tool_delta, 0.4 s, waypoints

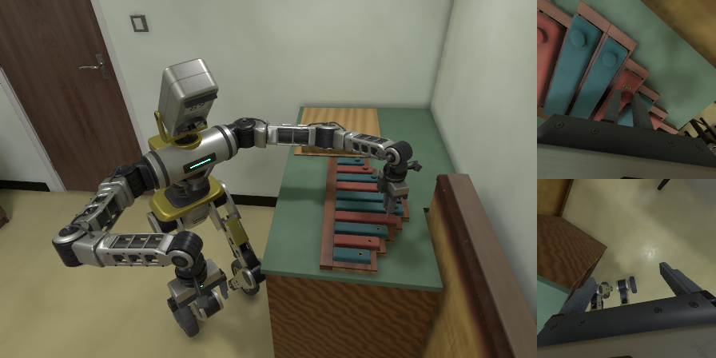R -212 753 502, 0 100 0, -80 0 -61, 110. L 339 785 866, 0 100 0, 17 0 -99, 20. Base. Camera 1652, -4 60 80, 100 7 0

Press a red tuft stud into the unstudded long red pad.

L499500509500500500480 B500500500
